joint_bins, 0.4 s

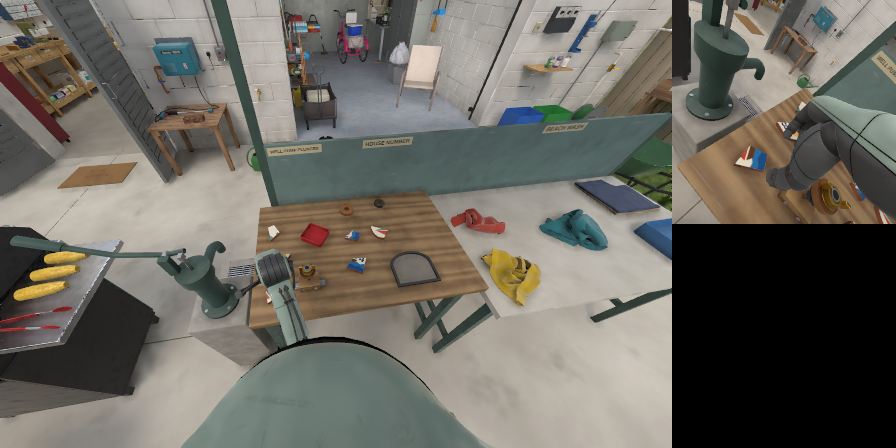R joints -22 3 127 1 -93 -2, 505 193 130, 0 0 -100, 92 40 0, 40, tips 20 16 149, 20 97 150, 8 52 90, -14 49 80. Torso joints 713. Base. Camera 109 -5 842, 67 -5 -74, -7 -100 0

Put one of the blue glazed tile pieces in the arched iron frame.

122 120 100 132 163 120 89 128 128 128 128 128 128 128 128 128 128 128 128 128 128 128 128
